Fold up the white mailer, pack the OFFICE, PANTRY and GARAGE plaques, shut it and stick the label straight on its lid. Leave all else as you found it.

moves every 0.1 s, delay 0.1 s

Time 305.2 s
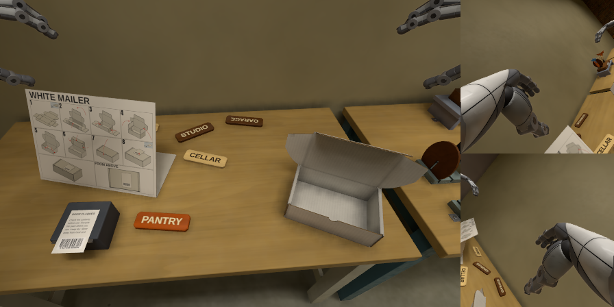C548 R582541342455573552453431555090t510497634i525603636m506604635r489604631e657559228 L417541341544573553454569444075t511494634i525404635m507404635r489403631e356588255 E500547

B509520585
B509520585
B508520585
B508520584
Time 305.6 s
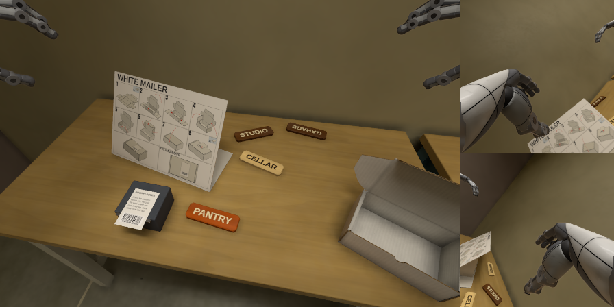C548 R582541342455573552453431555090t510497634i525603636m506604635r489604631e657559227 L417541341544573553454569444075t511494634i525404635m507404635r489403631e357588255 E500547

B508520582
B508519579
B508518576
B508517573
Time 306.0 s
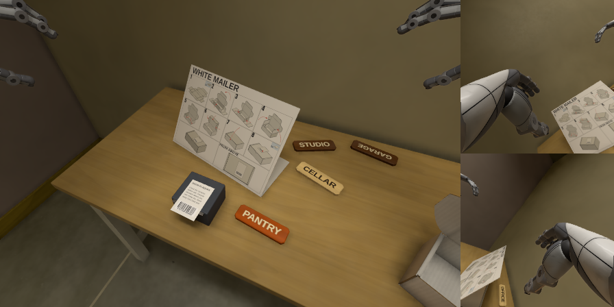C548 R582541342455573552453431555090t510497634i525603636m506604635r489604631e657559228 L417541341544572553454569444075t511494634i525404635m507404635r489403631e357588255 E500547

B507516568
B507515563
B506513557
B505512551
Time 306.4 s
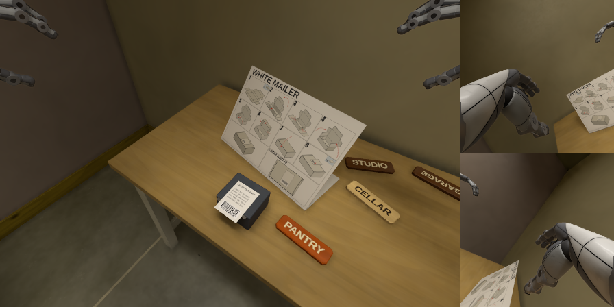C548 R582541342455573552453431555090t510497634i525603636m506604635r489604631e657559229 L417541341544572553454569444075t511494634i525404635m507404635r489403631e356588254 E500547

B504510543
B504509536
B504507529
B503505521
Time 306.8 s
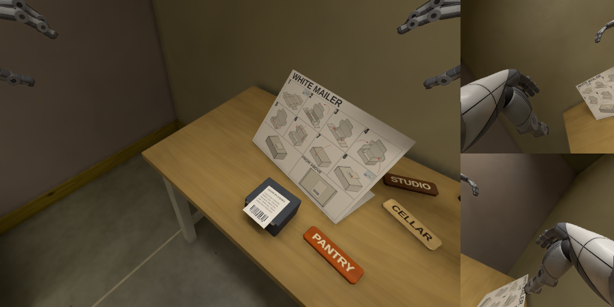C548 R582541342455573552453431555090t510497634i525603636m506604635r489604631e656559231 L417541341544572553454569444075t511494634i525404635m507404635r489403631e356588253 E500547

B501503513
hold
hold
hold
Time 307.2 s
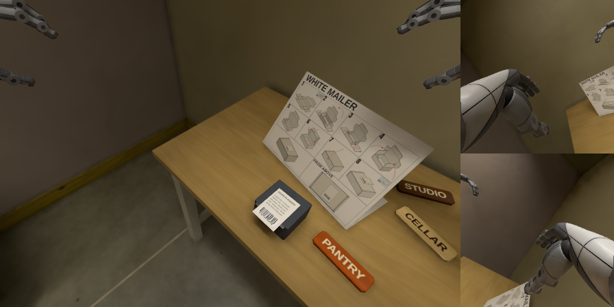C548 R582540342455573552453431555090t510497634i525603636m506604635r489604631e656559233 L417541341544572553454569444075t511494634i525404635m507404635r489403631e355588251 E500547

hold
hold
hold
hold
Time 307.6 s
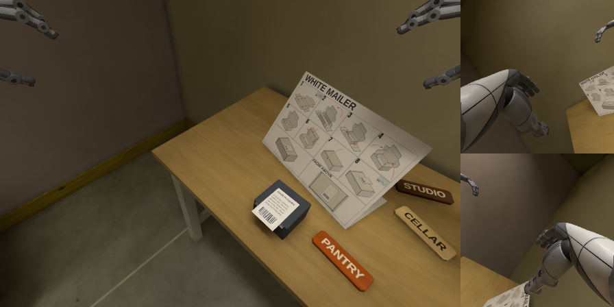C548 R582541342455572552453431555090t510497634i525603636m506604635r489604631e656559233 L417541341544573553454569444075t511494634i525404635m507404635r489403631e355588251 E500547

hold
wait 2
E497499
E479495
E448487
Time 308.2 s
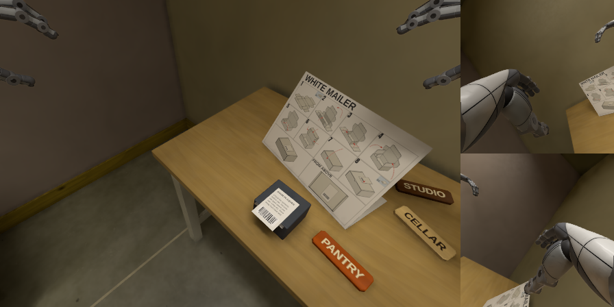C548 R582541342455572552453431555090t510497634i525603636m506604635r489604631e655559233 L417541341544573553454569444075t511494634i525404635m507404635r489403631e354588251 E500547

E414478
E388471
E379468
E388470
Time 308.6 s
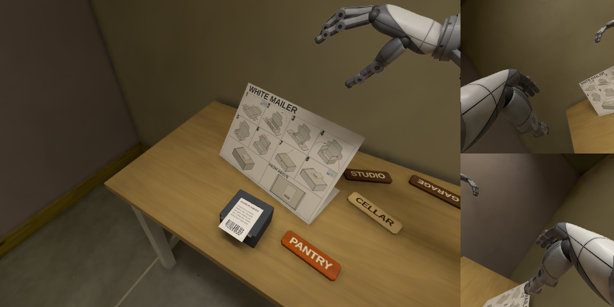C543 R545543360442572537439431539090t510497634i525603636m506604635r489604631e646561277 L387543311527573563472569433075t511494634i525404635m507404635r489403631e353590207 E483543

E415477
hold
hold
hold
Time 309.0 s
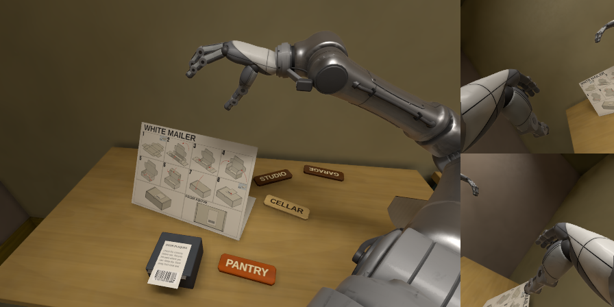C537 R487546365432572511429431512090t510497634i525603636m506604635r489604631e614564329 L361546258500573569501569427075t511494634i525404635m507404635r489403631e371593149 E460536

hold
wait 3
Ri500501500
Rt500499500i500503500m500501500r500495500
Rt499496500i500505500m500504500r499474495
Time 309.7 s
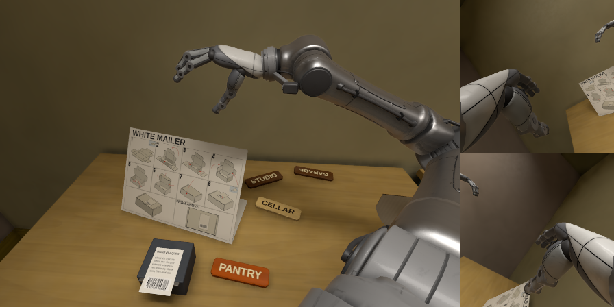C537 R484546365432572510428431510090t510497634i525604636m506604635r489604631e611564332 L360546255498573569503569428075t511494634i525404635m507404635r489403631e373593146 E458536

Rt499494499i501506499m500507500r499448475
Rt499494499i501505499m500507500r500449449
Rr501473452
Rr501492473
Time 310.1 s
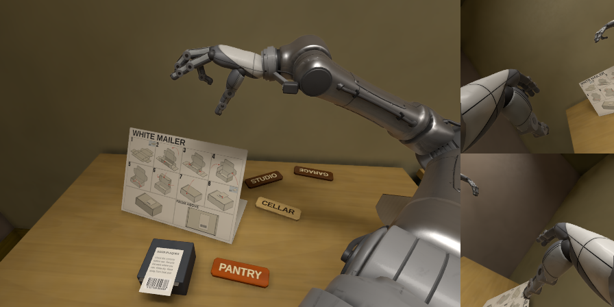C537 R484546365432572510428431510104t509490633i526612635m506611636r488545591e611564332 L360546255498573569503569428075t511494634i525404635m507404635r489403631e373593146 E458536

Rr501499493
Rr501499495
R503501502t501505501i500496501m500498500
R507505510499501498500t501508501i500494501m500495500
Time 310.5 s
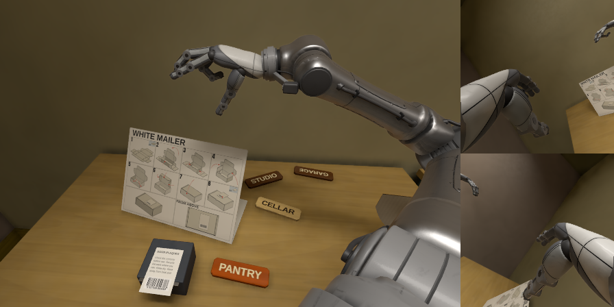C537 R484546365432572510428431510104t509490633i526612635m506612635r489543573e611564332 L360546255498573569503569428075t511494634i525404635m507404635r489403631e373593146 E458536

R512511520498503495500i500494500
R517517530498504493500i500496500m500495500
R521521537497505492500t500502500i500501500m500499500
R522522539497505491500t500511501i500496501m500495500r500501498
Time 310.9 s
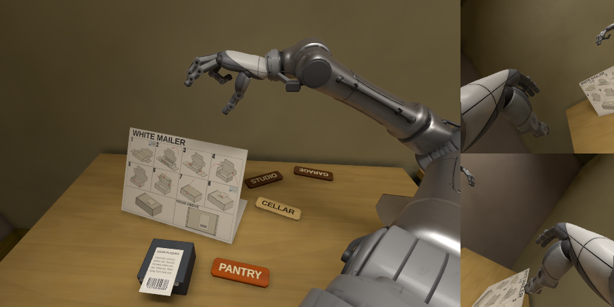C537 R489552375438578510424437515091t510498634i526605636m506606635r489543572e611565331 L360546255498572569503569428075t511494634i525404635m507404635r489403631e373593146 E458536

R522522540497505491500t500500499i500499500m500498500r500501500e498490503
R522521540497505491500t500504500i500498500m500497500r500500499e496487505
R522522539497506491500t499495499i500501499m500501500r500500501e495488506
R520525537497506490500e494489507
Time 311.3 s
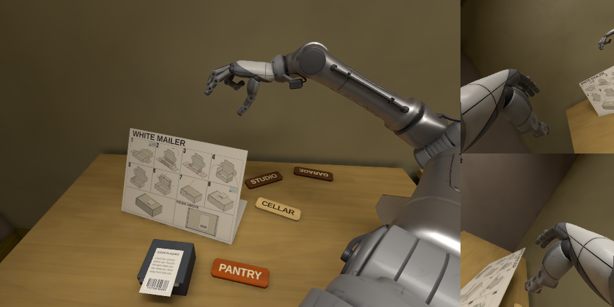C537 R499563393449585509418448524085t511502634i526603636m506603635r489544571e610564332 L361546255498572569503569428075t511494634i525404635m507404635r489403631e374593146 E458536

R519529535497506490500e494490507
R517532533497506491500e494491507
R515537530497506491500
R512540527497505490500
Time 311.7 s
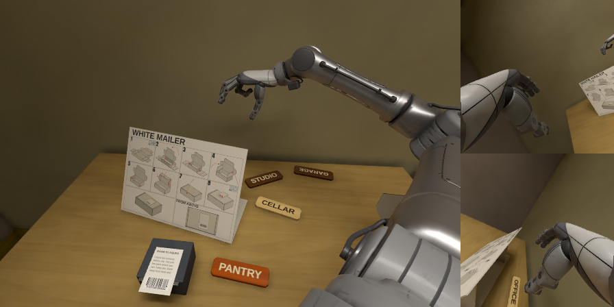C537 R507575408461592508414461533089t510499633i526604635m506604635r489544572e608558335 L360545254498573569503569427075t511494634i525404635m507404635r489403631e373592146 E458536

R510542523498505490500
R508545519498506490500
R506547516497506491500
R505548515497505491500
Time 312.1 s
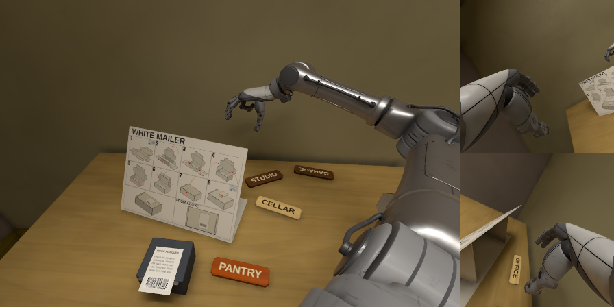C537 R512594418475597506412475542089t510499633i526604635m506604635r489544572e603560339 L361544254498573569503569427075t511494634i525404635m507404635r489403631e373592146 E458536

R504548514498505491500
R502549513498505491500
R500549511497505491500
R497550509497505491500
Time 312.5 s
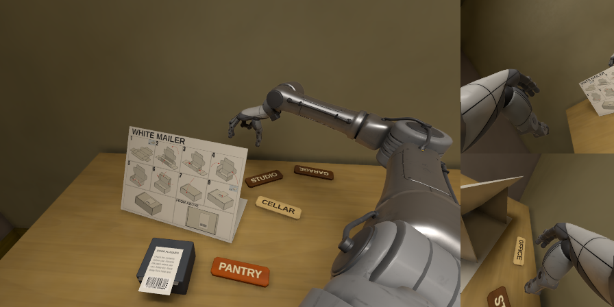C537 R514615424488599502413489548089t510499633i526604635m506604635r489544572e597568343 L361544254498573569503569427075t511494634i525404635m507404635r489403631e373592146 E458536

R494550506498506491500
R490550503498506491500
R487545499498505492500
R488535498498503494500e479517504
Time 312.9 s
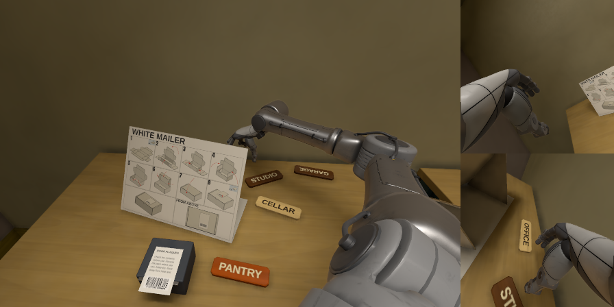C537 R512637427501600497417503556089t510499633i526604635m506604635r489544572e588579346 L361544254498573569503569427075t511494634i525404635m507404635r489403631e373592145 E458536

R491523497499502496500
R496511498
hold
hold
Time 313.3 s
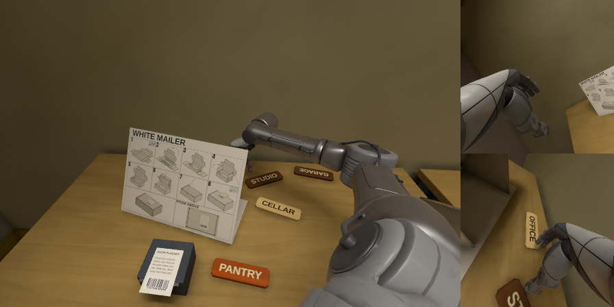C537 R509647426506600495419508558089t510499633i526604635m506604635r489544572e582585348 L361546254498573569503569428075t511494634i525404635m507404635r489403631e374593145 E458536

hold
R491506497501502499500
R484514495502504498500
R487516495
R496512497
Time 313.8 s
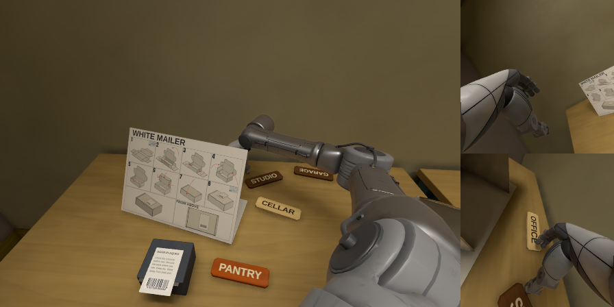C537 R506650426508600496420508560089t510499633i526604635m506604635r489544572e580588348 L361546254498573569503569427075t511494634i525404635m507404635r489403631e374593145 E458536

R501509498
R502506499500500500500
hold
hold
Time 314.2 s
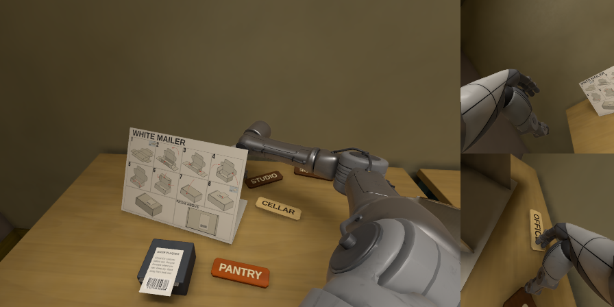C537 R505655425508600497421508561089t510499633i526604635m507604635r489544572e579590347 L361546254498573569503569428075t511494634i525404635m507404635r489403631e374593145 E458536

R506501501500499499500
R513501503500497499500
R522501506499495500500m500499500
R529501507499494500500
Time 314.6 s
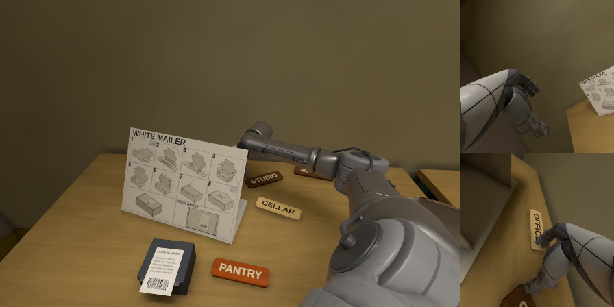C537 R507655426508600497420508559090t510499633i526604635m507605635r489544572e580590347 L361546254498573569503569428075t511494634i525404635m507404635r489403631e374593146 E458536

R531501507499494499500
R530501507500493499500
R530501508500493499500m500498501
R531501508499493499500
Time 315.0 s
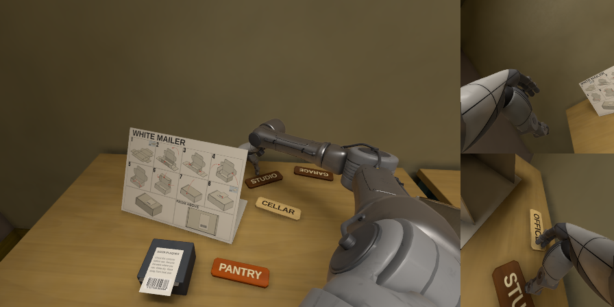C537 R518655429508600498414508551090t510499633i526604635m507605635r489544572e583587347 L361546254498572569503569428075t511494634i525404635m507404635r489403631e374593146 E458536

R531501508499493499500
R530501508499494499500
R530501507499494499500
R531501507499493499500m499497501
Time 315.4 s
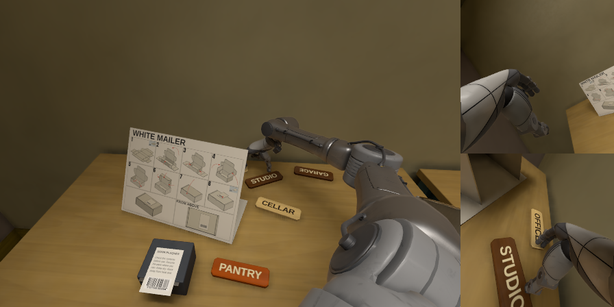C537 R531655433508600499410508542090t510499633i526604635m507605635r489544572e584585347 L361546254498572569503569428075t511494634i525404635m507404635r489403631e374593146 E458536

R531501507500493499500
R529501507500494499500
R524501506499495499500m499498501
R517501504499496499500m499500500
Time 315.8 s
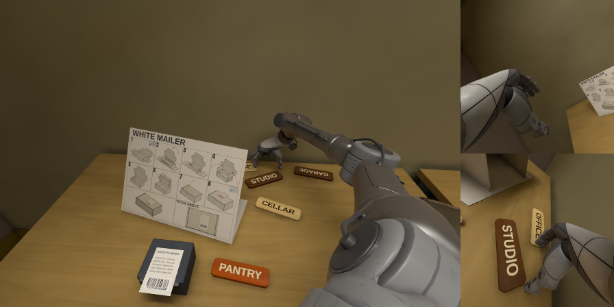C537 R543655437508600500406508533089t510499633i526604635m507603636r489544572e582584348 L361546254498572569503569428075t511494634i525404635m507404635r489403631e374593146 E458536

R509500501m500501499
R504500499m501502499
Ri499496501
hold
R501499499i499495501
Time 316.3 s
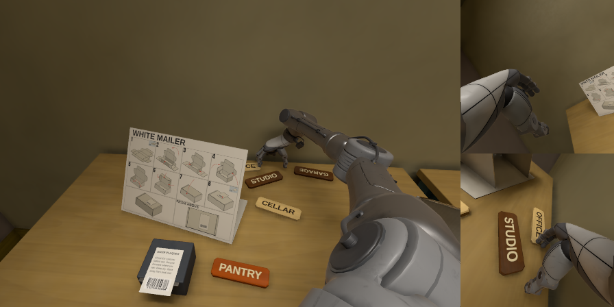C537 R547655438508600499405508529090t510499633i526607635m507604635r489544572e579584350 L361546254498573569503569428075t511494634i525404635m507404635r489403631e374593145 E458536

R500492499500502499500
R498485499500504499500i500496501
R492486499501510500500i501500500
R487492498501516501500i501502499
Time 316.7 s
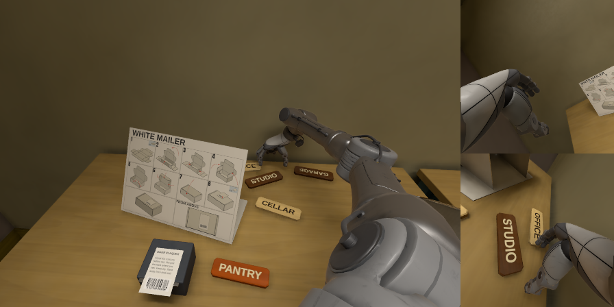C537 R547652438509600499406509532088t510499633i525602636m507604635r489544572e582583349 L361546254498573569503569427075t511494634i525404635m507404635r489403631e374593145 E458536

R484497497501518501500e514496493
R483498497501518501500
R483498498501519502500i500501500
R484500498501519502500
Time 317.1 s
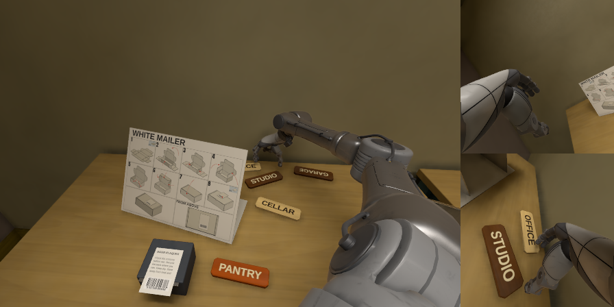C537 R540651437508600498416508554089t510499633i526604635m507604635r489544572e588581346 L361546254498573569502569427075t511494634i525404635m507404635r489403631e373593145 E458536

R484499498502518501500
R485499498502518501500
R484500499501519502500
R484501500501519502500
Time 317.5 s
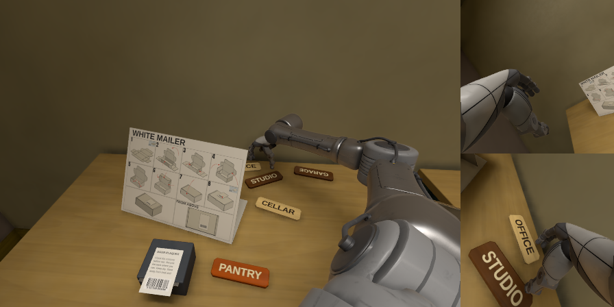C537 R534651437506600498434505575089t510499633i526604635m507604635r489544572e590581345 L361546254498573569503569427075t511494634i525404635m507404635r489403631e374593145 E458536

R484500501501518501500
R484500502501518501500
R484500502502519502500
R484501502502519502500
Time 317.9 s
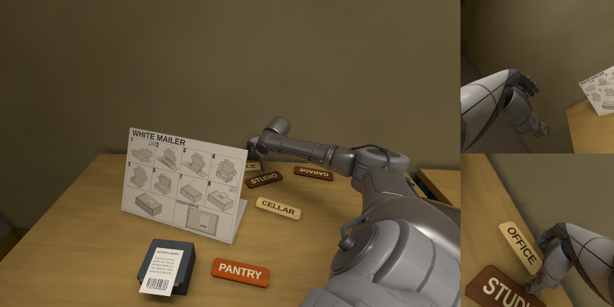C537 R527651438503600498457503590089t510499633i526604635m507604635r489544572e587587345 L361546254498573569503569427075t511494634i525404635m507404635r489403631e374593145 E458536

R485501502501519501500
R485500502501518501500
R487500501501514501500
R491500501501510500500
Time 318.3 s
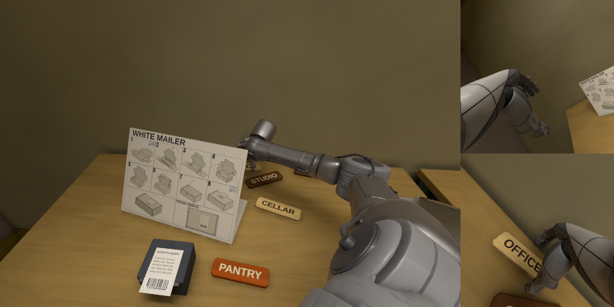C537 R520652440500600499484501599089t510499633i526604635m507604635r489544572e580594345 L361546254498573569503569427075t511494634i525404635m507404635r489403631e374593145 E458536

R496499500501506500500
hold
hold
hold
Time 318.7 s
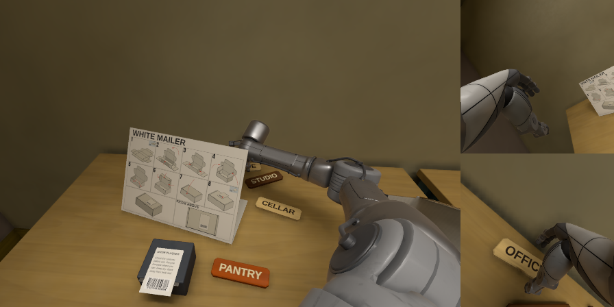C537 R517652440500600500494500600089t510499633i526604635m507604635r489544572e577596345 L361546254498573569503569428075t511494634i525404635m507404635r489403631e374593145 E458536

R502506499t500503500i500497500m500498500
R503512499t501507500i500493500m500494500
R502514499t501509500i500490500m500491500
R501512499t502510500i500490500m500490500
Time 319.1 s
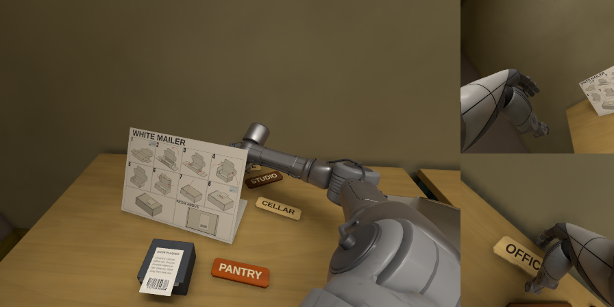C537 R518655440500600500494500600083t511502633i526601635m507602635r489544572e576598345 L361546254498573569503569428075t511494634i525404635m507404635r489403631e374593145 E458536

R501509499t502511500i500490500m500490500
R500505499t502511500i500490500m500490500
R500502499t502511500i500489500m500489500
R500502498499500500500t501509500i500489500m500488500
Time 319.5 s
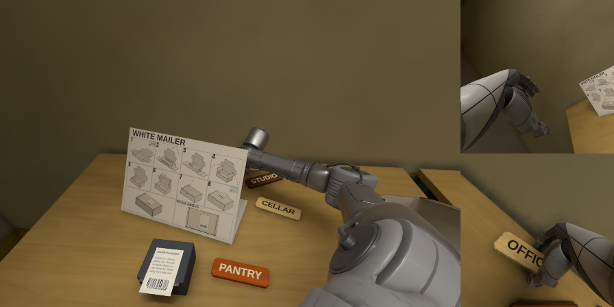C537 R518659440500600500493500600057t513515634i526587635m507590635r489544572e575600344 L361546254498573569503569428075t511494634i525404635m507404635r489403631e374593145 E458536

Rt501505500i500497500m500489500
Rt500502500m500499500
Rt501512498i499495499m500497499r500500497
Rt501521496i499491499m499493498
